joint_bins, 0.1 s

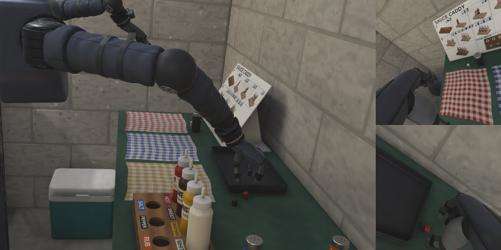R joints 90 45 -122 89 -134 49 -89, 622 -296 63, 0 0 -100, 94 -33 0, 20, tips 15 22 124, 15 71 125, 6 43 74, -10 40 66, -21 39 59. L joints 59 88 -44 132 67 -85 63, 430 375 302, 0 0 -100, -94 -34 0, 96, tips 15 12 123, 21 -106 124, 4 -106 125, -13 -107 122, -28 -104 102. Torso joints 791. Base. Camera 33 -1267 605, 35 88 -33, 94 -34 9

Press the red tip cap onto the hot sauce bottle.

125 127 128 126 126 126 130 35 127 123 129 127 132 129 128 128 130 128 128 128 128 128 130 128 128 128 128 128 128 128 255 128 128 128 128 128 128 128 128 128 128 128 128 128 128 128 128 128 128 128
